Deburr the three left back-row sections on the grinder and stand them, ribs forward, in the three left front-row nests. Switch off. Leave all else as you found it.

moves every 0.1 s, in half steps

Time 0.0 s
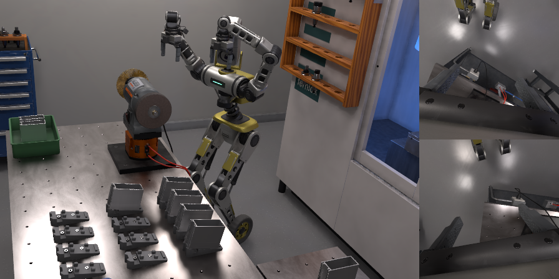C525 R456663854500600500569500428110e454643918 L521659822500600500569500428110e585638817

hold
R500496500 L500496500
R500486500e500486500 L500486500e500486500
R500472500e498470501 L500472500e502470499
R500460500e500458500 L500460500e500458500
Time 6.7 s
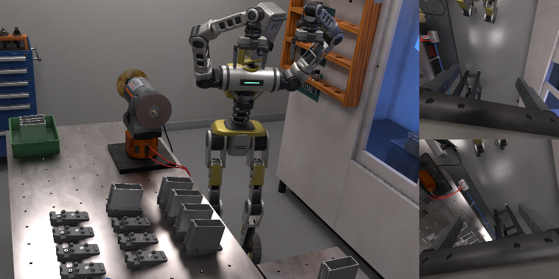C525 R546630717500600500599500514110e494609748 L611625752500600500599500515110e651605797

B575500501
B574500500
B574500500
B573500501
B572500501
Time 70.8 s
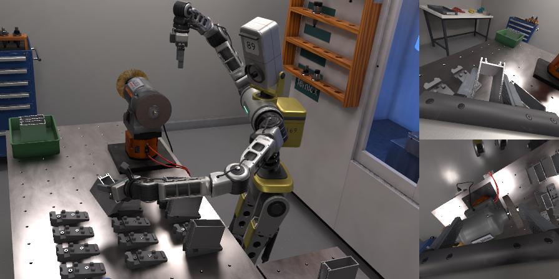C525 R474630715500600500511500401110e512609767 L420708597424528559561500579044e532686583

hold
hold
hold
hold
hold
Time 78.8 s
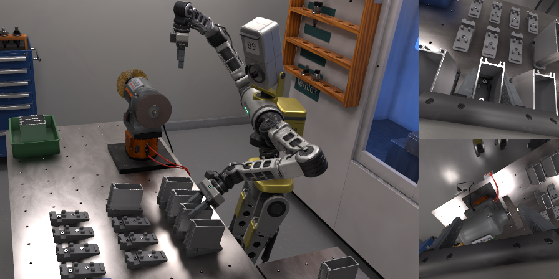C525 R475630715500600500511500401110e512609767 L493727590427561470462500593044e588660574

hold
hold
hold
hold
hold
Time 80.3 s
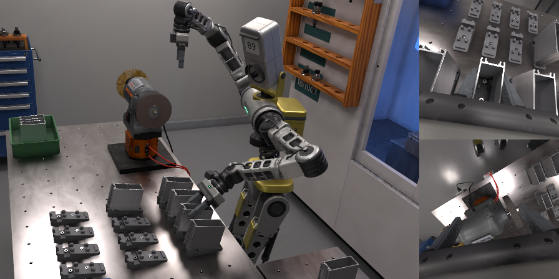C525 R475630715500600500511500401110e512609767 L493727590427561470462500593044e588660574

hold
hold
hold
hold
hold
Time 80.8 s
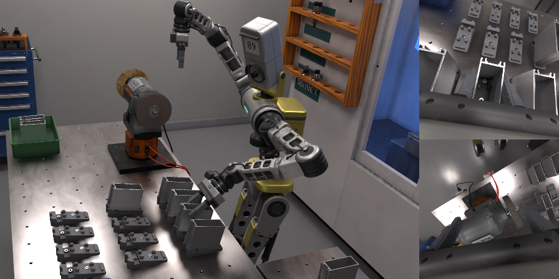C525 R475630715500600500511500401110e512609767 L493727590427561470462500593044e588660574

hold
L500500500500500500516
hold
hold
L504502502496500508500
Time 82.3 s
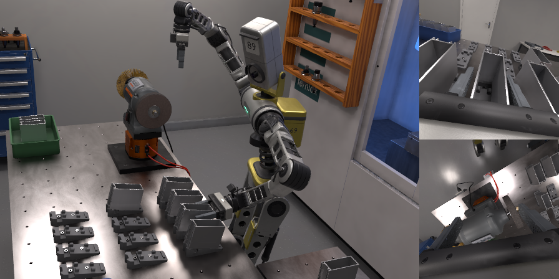C525 R475630715500600500511500401110e512609767 L498729592408510462461500592060e576672571

L501504502492500516500
L501502502497500510500
L500500500
hold
hold
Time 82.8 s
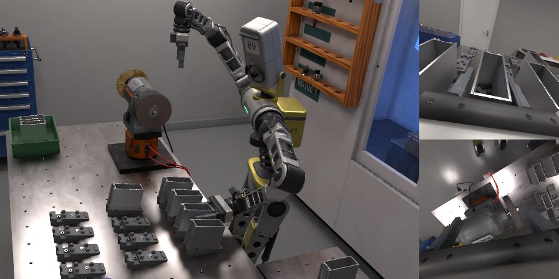C525 R475630715500600500511500401110e512609767 L498730592408501461461499592060e573676571

hold
hold
L499500498
hold
hold
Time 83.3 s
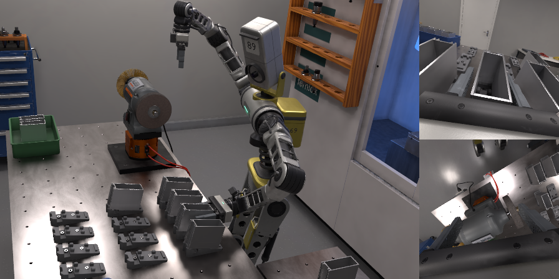C525 R475630715500600500511500401110e512609767 L498730592408501461461500592060e573676571

hold
hold
hold
hold
hold
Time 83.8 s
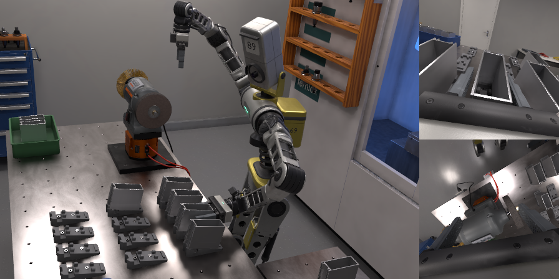C525 R475630715500600500511500401110e512609767 L498730592408501461461500592060e573676571

hold
hold
hold
hold
hold
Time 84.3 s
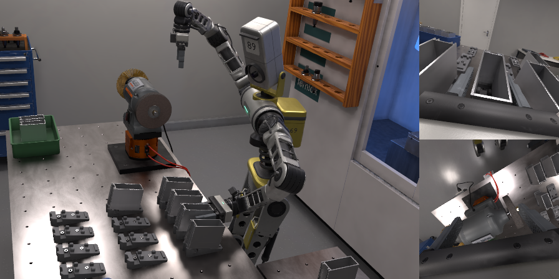C525 R475630715500600500511500401110e512609767 L498730592408501461461500592060e573676571

hold
hold
hold
hold
hold
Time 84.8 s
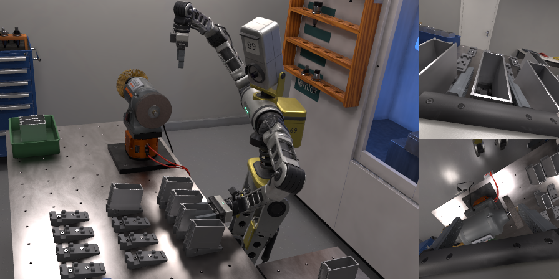C525 R475630715500600500511500401110e512609767 L498730592408501461461500592060e573676571

hold
hold
hold
hold
hold
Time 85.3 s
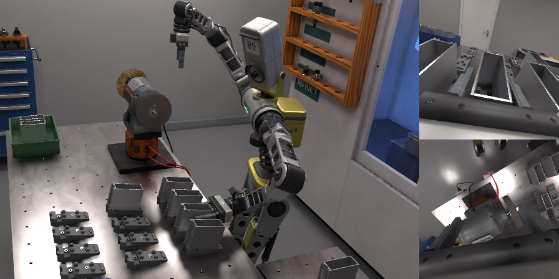C525 R475630715500600500511500401110e512609767 L498730592408501461461500592060e573676571

hold
hold
hold
hold
hold
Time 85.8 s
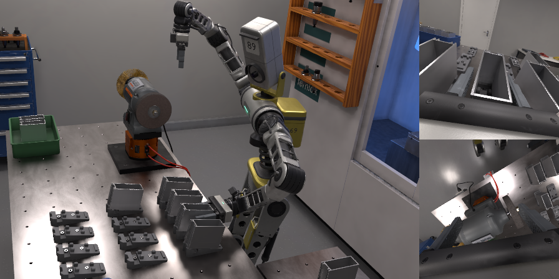C525 R475630715500600500511500401110e512609767 L498730592408501461461500592060e573676571

L500500500500500500460
L500500500500500500460
L500500500500500500460
L500500500500500500490
L500500500500500500490
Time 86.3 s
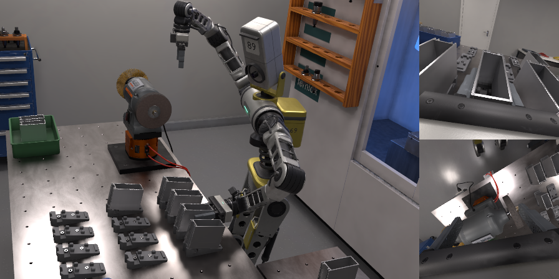C525 R475630715500600500511500401110e512609767 L498730592408501461461500592044e573676571

L500500500500500500490
L500498500
L501478502
L498450504497504500500
L478426511490514497500
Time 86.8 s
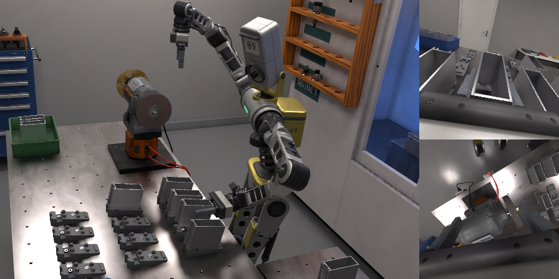C525 R475630715500600500511500401110e512609767 L497723592407501463463501593044e576672571

L455414516485524496500
L440412520482528496500
L437414523481532494500e548468514
L434422529479532496500
L434430535478532497500
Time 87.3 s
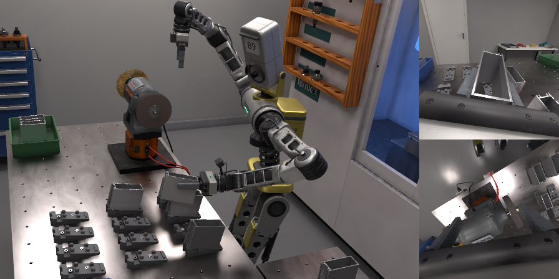C525 R475630715500600500511500401110e512609767 L483703598401502487487517598044e588662573

L431446545476530498500
L428456551474530502500
L426468558472528503500
L425478564472526503500
L426484568474526505500
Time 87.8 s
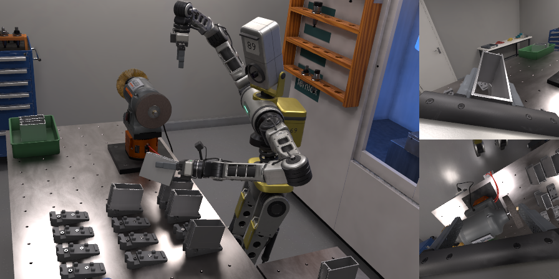C525 R475630715500600500511500401110e512609767 L462692614401501515514542590044e577668571

L426486568472528506500
L426488568472528506500
L426488568474526505500
L426488568474526505500e414518512
L428488567472526506500e410504517
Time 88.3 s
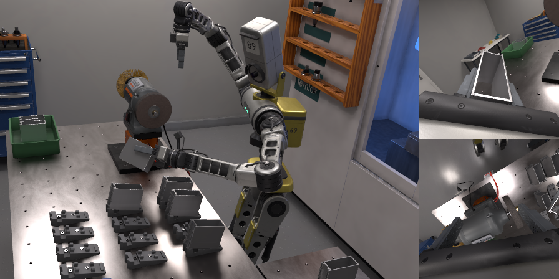C525 R475630715500600500511500401110e512609767 L442689632408504539532563570044e556675572

L431488567473526508500e411496522
L435488567475528506500e419500526
L443488563476528508500
L455486559476528511500
L467486555477528512500
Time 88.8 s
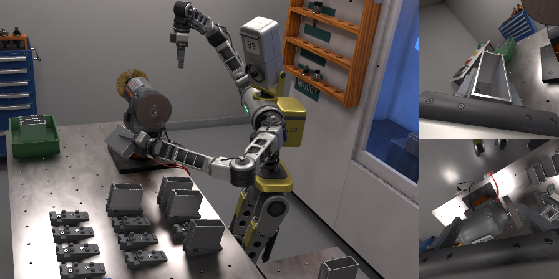C525 R475630715500600500511500401110e512609767 L429686647419508558541578547044e536677579

L476484551481530514500
L488484547484530515500
L498484544485530516500
L505482544486530518500
L508482544488528517500
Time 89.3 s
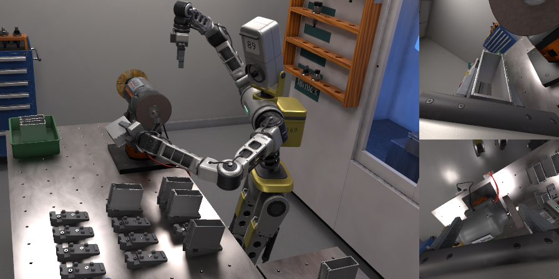C525 R475630715500600500511500401110e512609767 L426682661439508579538591519044e526685587

L512482546491520512500
L515482546496510508500
L513488530
L507496512500502500500
hold
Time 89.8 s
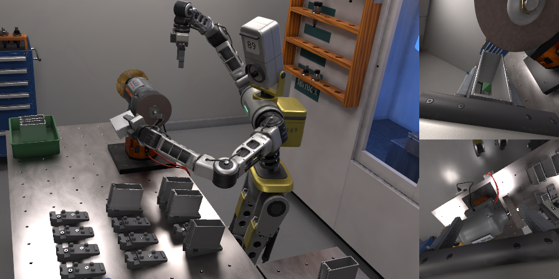C525 R475630715500600500511500401110e512609767 L429679669445508583535593514044e522685590

hold
L500498500
hold
hold
hold
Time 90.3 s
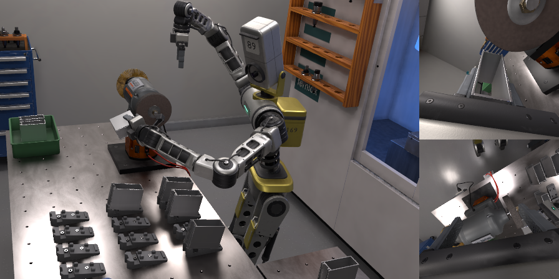C525 R475630715500600500511500401110e512609767 L429679669445508583535593514044e522685590

hold
hold
hold
hold
hold
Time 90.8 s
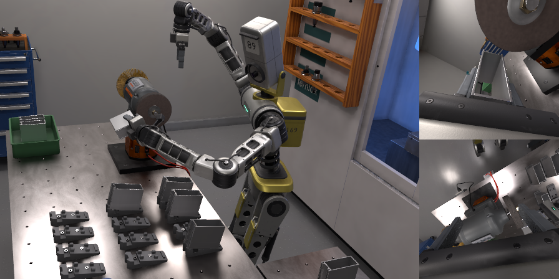C525 R475630715500600500511500401110e512609767 L429679669445508583535593514044e522685590

hold
hold
hold
L508492507501500502500
L514484512
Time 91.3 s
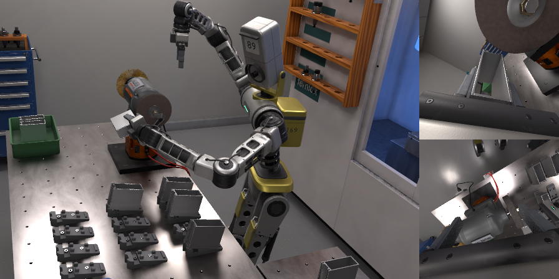C525 R475630715500600500511500401110e512609767 L429679669445508583535593514044e523685589

L518482511
L516486508
L512488509
L508486511
L510488513
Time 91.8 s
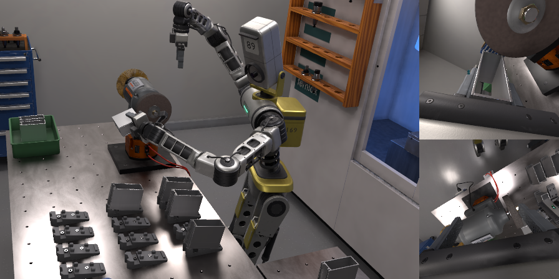C525 R474630715500600500511500401110e512609767 L431677671443509582534593513044e523682588

L508490514
L508488514
L508488514
L509490516
L508488517
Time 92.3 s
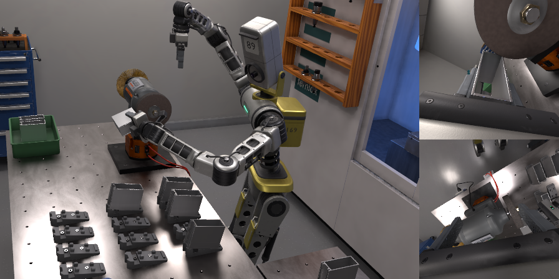C525 R474630715500600500511500401110e512609767 L430677672443509582534593513044e523682589

L509488518
L507486520
L507486520
L508484521
L510486523
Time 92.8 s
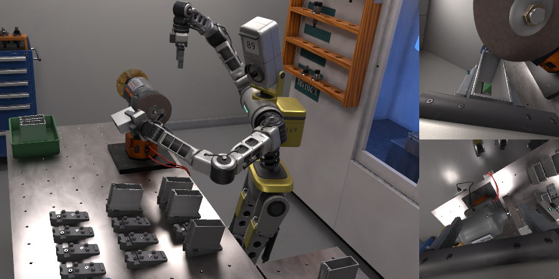C525 R474630715500600500511500401110e512609767 L429677674443509582534593513044e521681590

L510486523
L511486524
L511484524
L509482526
L510482527
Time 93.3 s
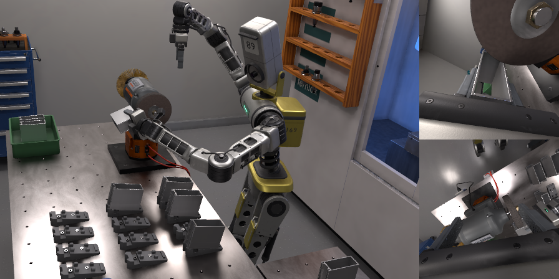C525 R474630715500600500511500401110e512609767 L428677678443509582534593513044e519680592

L510482527
L510482527
L510482527
L510482527
L509482526
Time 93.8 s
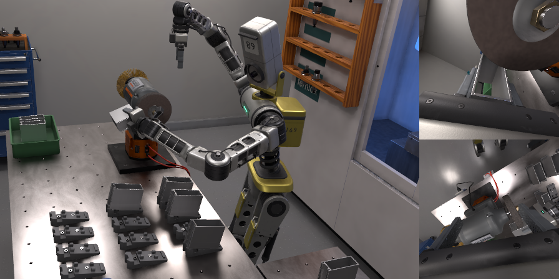C525 R474630715500600500511500401110e512609767 L426677681443509582534593513044e516680594

L511482524
L511484524
L509486526504502499500
L509484526
L509484526
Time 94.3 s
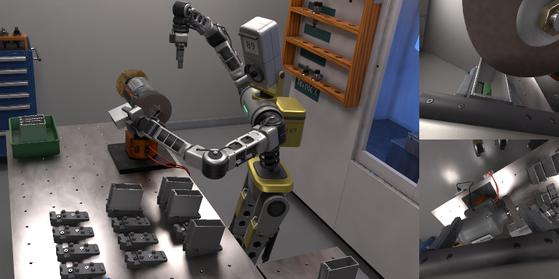C525 R474630715500600500511500401110e512609767 L425677685443508582534593514044e514680596

L509484526
L509484526
L508484524
L508484524502502499500
L508484524
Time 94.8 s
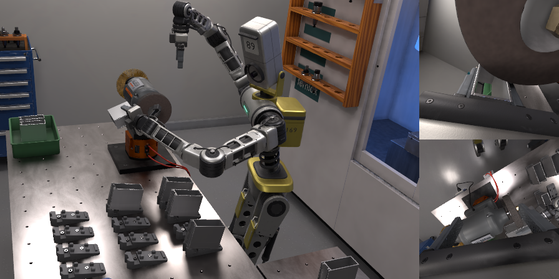C525 R474630715500600500511500401110e512609767 L423677688443508582533593514044e512680599

L508484524
L507484522502500499500
L505484524
L505484524500500497500
L506486521
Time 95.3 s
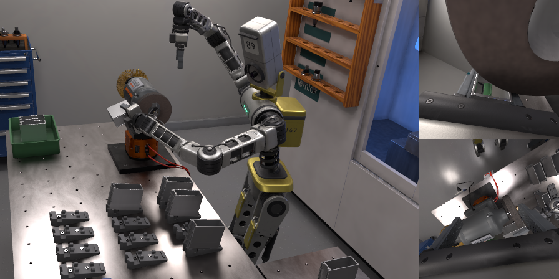C525 R474630715500600500511500401110e512609767 L422677692443508582533593514044e510680602

L508486517
hold
hold
hold
L510488513502498499500
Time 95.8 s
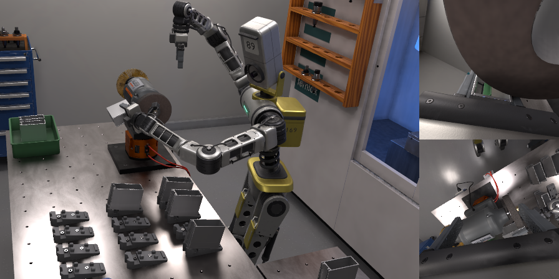C525 R474630715500600500511500401110e512609767 L421677693444508582534593514044e509680603

L506488518
L507488520500498497500
L508488517
L510490513
L513492510
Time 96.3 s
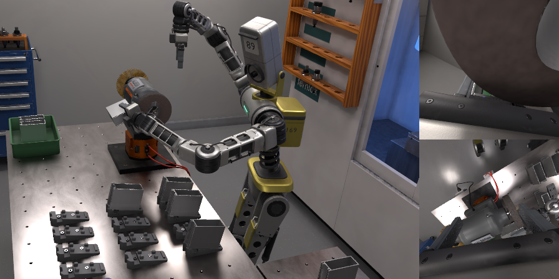C525 R474630715500600500511500401110e512609767 L420677695443508582534593515044e508680604

L513494510
L513494510
L516494511
L516496511
L516496511
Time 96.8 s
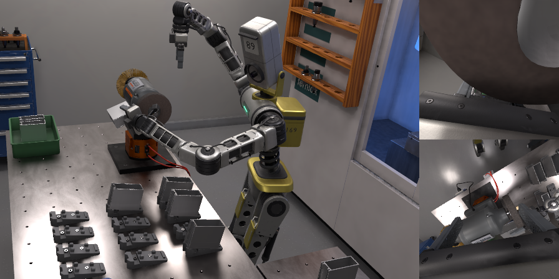C525 R474630715500600500511500401110e512609767 L421680695443508582534593515044e508681604

L516496511
L516496511
L514496512
L514496512
L517498512
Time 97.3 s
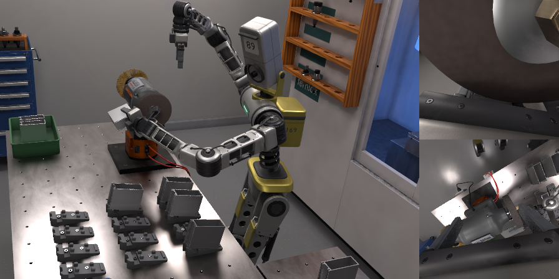C525 R474630715500600500511500401110e512609767 L422682695443508582534593515044e509683604

L517498512
L516496511
L516496511
L516496511
L516496511
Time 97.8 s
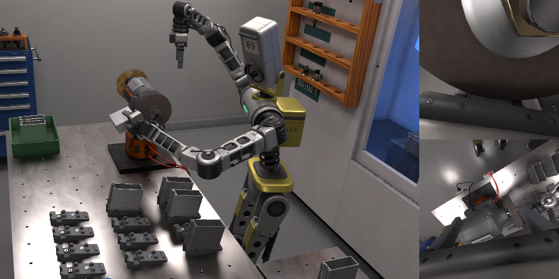C525 R474630715500600500511500401110e512609767 L423686696443508582535592516044e510685603

L516496511
L516496511
L514496512
L514496512
L514496512
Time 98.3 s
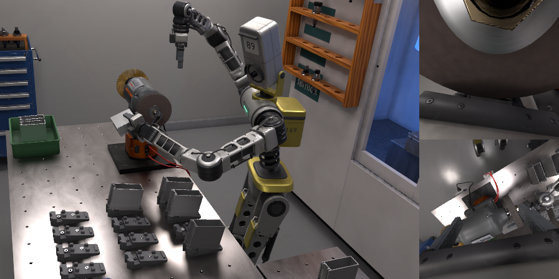C525 R474630715500600500511500401110e512609767 L425689696443508582535592516044e510687603

L516494511
L514492509
L513490510
L513490510
L513490508
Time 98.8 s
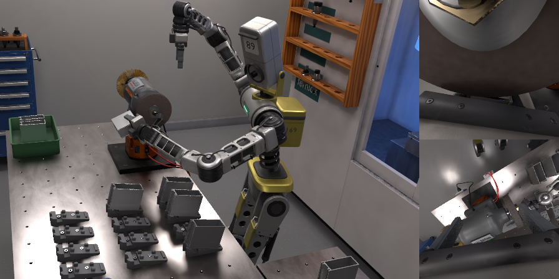C525 R474630715500600500511500401110e512609767 L425691697443508582536592516044e511688603

L514486505
L514484499
L518482497
L518482497497502502500
L519482498498502504500
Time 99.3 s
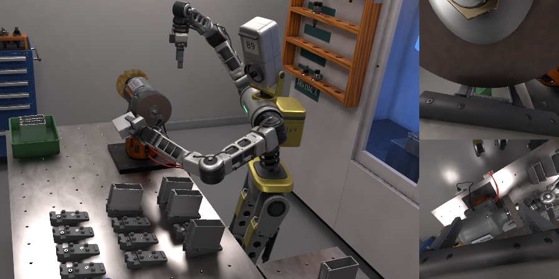C525 R474630715500600500511500401110e512609767 L427691694444508582536592515044e512688601

L518482497
L518482497
L519482498498502504500
L519482498
L520480497
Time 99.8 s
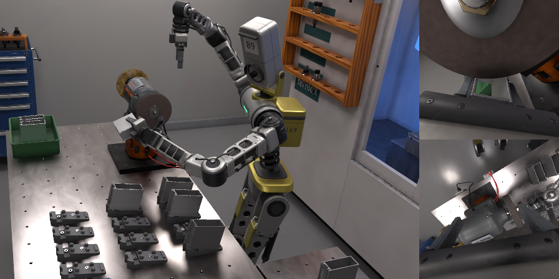C525 R474630715500600500511500401110e512609767 L428691691444508582536592515044e515689599

L520480497e505484486
Le501486492
hold
hold
L516478505501504504500
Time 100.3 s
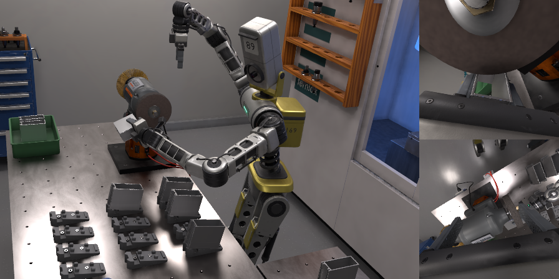C525 R474630715500600500511500401110e512609767 L429691689444509582536592515044e516689598

L520478500
L520480497
L520480497
L520478497
L522480499
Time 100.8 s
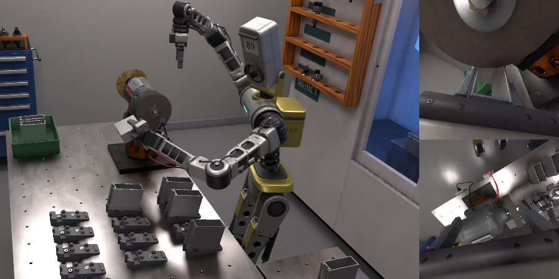C525 R474630715500600500511500401110e512609767 L430691686444509582536592515044e518689595

L522480499
L522478499
L522478499
L523478500502506506500
L523480500
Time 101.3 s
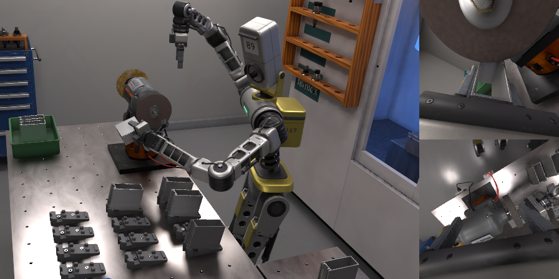C525 R474630715500600500511500401110e512609767 L432691682444509582536592514044e520690593

L521478502
L521478502
L522480499
L522482499
L520482500
